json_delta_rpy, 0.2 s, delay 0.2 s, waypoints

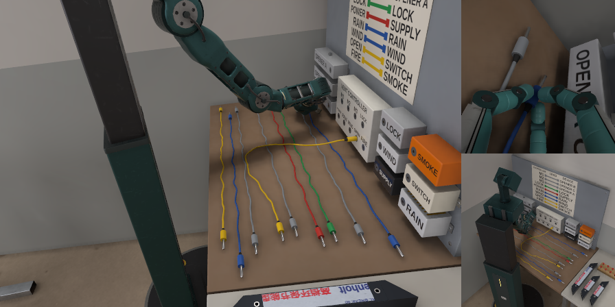R 603 259 19, 55 67 -50, 83 -36 43, 11, tips 0 -15 153, 8 4 151, -14 8 152. Base. Camera -55 -872 605, 21 83 -52, 94 -31 -11

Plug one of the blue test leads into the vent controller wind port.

{"arm": {"position": {"x": 0.0, "y": 0.0, "z": 30.0}, "rotation": {"roll": -0.2, "pitch": 0.2, "yaw": -0.1}, "grip": 0.00, "thumb": {"thumb_x": 0.0, "thumb_y": 3.5, "thumb_z": -1.3}, "index": {"index_x": 0.3, "index_y": 0.0, "index_z": -0.9}, "middle": {"middle_x": 4.3, "middle_y": -2.6, "middle_z": -2.1}}, "base": {"forward": -0.3, "left": 0.0, "turn_left": 0.0}}
